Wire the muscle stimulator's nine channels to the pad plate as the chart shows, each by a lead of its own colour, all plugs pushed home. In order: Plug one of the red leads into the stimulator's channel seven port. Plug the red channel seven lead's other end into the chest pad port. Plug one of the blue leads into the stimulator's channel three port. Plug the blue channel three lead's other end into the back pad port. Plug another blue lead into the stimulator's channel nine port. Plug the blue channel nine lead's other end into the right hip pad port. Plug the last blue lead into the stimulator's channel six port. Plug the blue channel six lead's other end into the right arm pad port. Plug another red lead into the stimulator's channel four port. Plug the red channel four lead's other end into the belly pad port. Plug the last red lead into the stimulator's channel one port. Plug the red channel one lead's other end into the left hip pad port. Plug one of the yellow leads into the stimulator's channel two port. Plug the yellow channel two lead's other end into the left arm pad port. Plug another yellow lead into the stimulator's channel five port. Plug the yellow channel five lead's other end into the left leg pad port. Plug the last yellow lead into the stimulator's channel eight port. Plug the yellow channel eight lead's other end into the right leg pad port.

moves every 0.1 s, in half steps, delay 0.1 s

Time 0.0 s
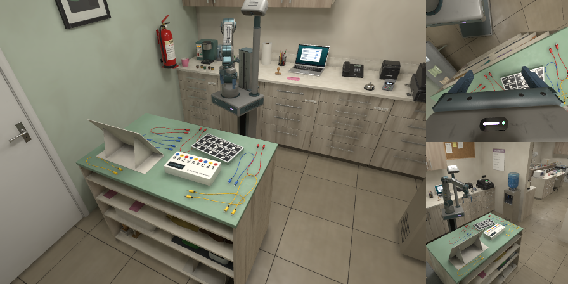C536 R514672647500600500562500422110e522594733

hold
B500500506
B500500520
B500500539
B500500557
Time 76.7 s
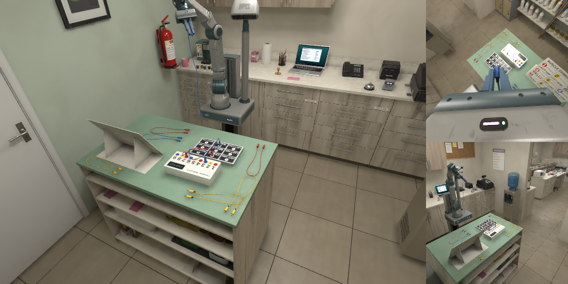C536 R465579615526577441409500459011e496594695

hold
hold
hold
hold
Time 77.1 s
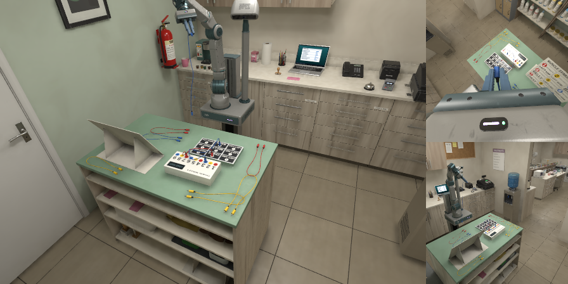C536 R465579615526577441409500459011e496594695

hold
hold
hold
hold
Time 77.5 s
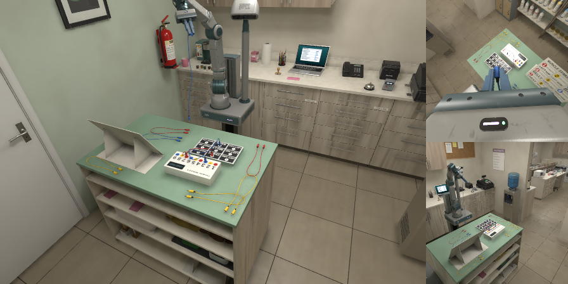C536 R465579615526577441409500459011e496594695

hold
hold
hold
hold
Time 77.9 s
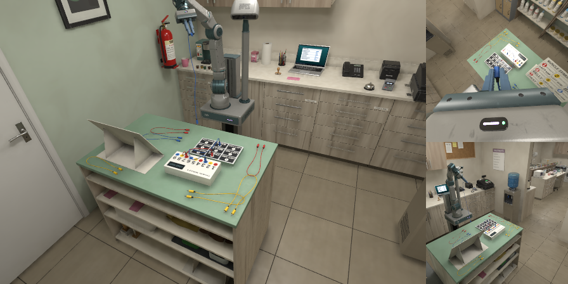C536 R465579615526577441409500459011e496594695

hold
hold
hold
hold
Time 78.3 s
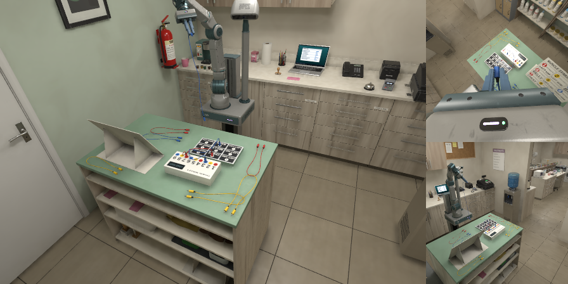C536 R465579615526577441409500459011e496594695

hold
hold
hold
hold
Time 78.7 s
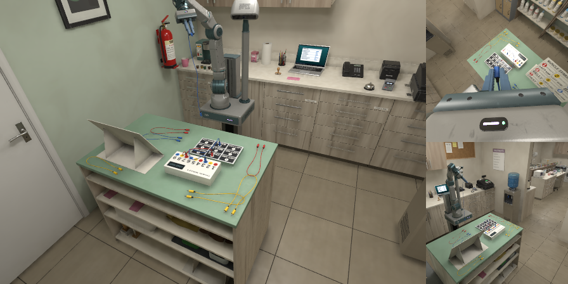C536 R465579615526577441409500459011e496594695

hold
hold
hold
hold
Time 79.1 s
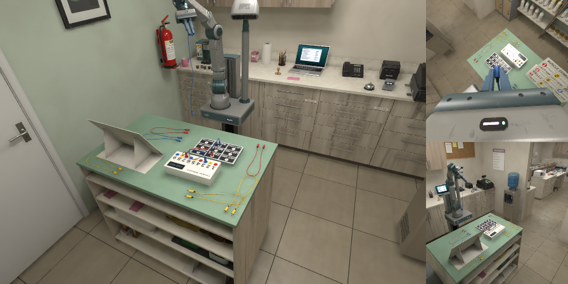C536 R465579615526577441409500459011e496594695

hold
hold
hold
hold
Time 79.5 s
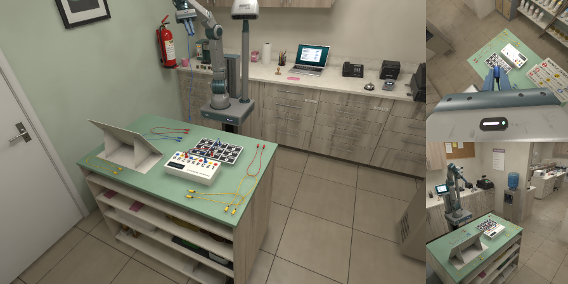C536 R465579615526577441409500459011e496594695

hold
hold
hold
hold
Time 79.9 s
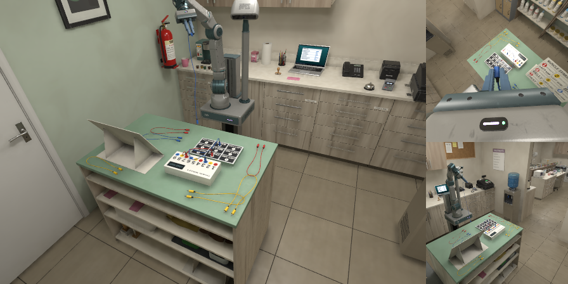C536 R465579615526577441409500459011e496594695

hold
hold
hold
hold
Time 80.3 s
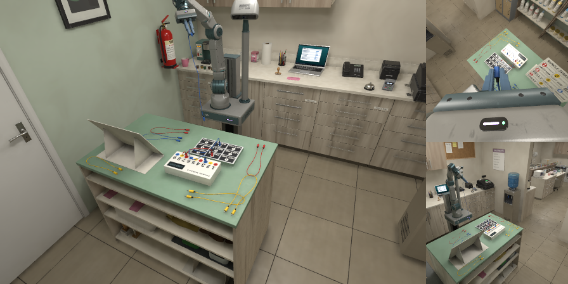C536 R465579615526577441409500459011e496594695

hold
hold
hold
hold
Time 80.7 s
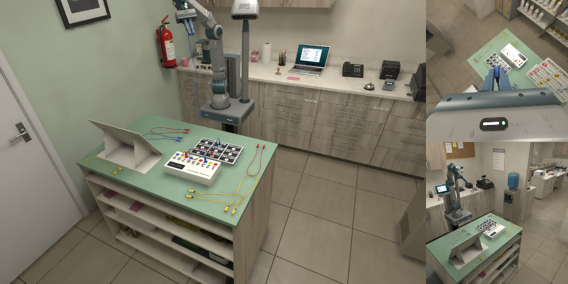C536 R465579615526577441409500459011e496594695

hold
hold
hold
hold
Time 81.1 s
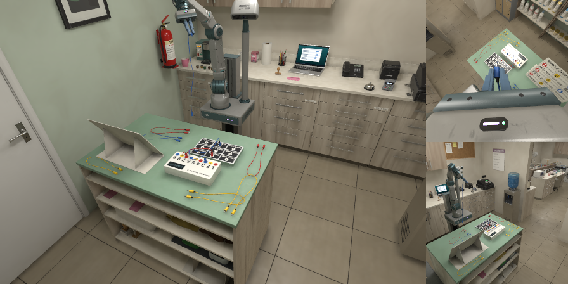C536 R465579615526577441409500459011e496594695

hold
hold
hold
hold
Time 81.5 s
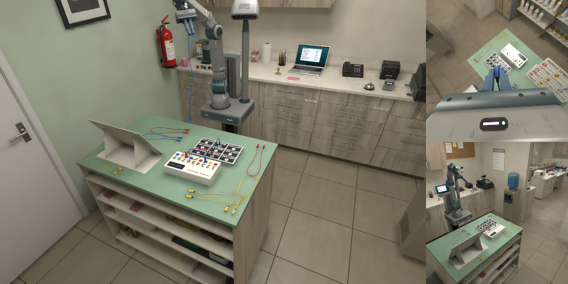C536 R465579615526577441409500459011e496594695

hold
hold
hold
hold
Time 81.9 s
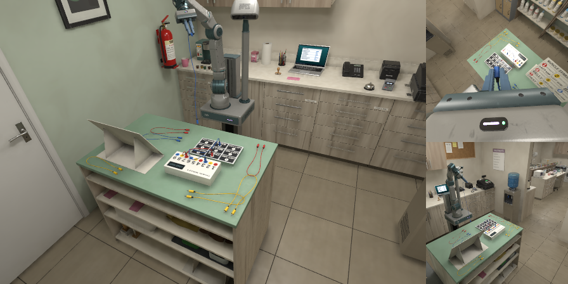C536 R465579615526577441409500459011e496594695

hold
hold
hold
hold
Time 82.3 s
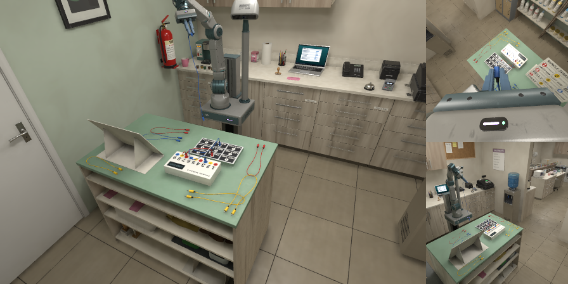C536 R465579615526577441409500459011e496594695

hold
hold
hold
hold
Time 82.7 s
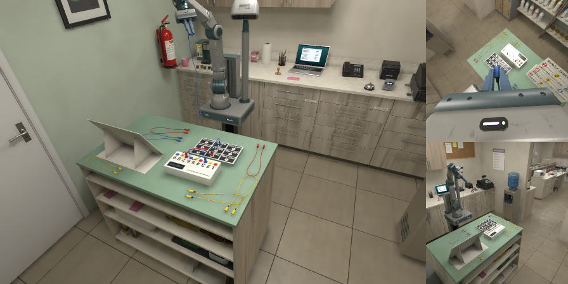C536 R465579615526577441409500459011e496594695

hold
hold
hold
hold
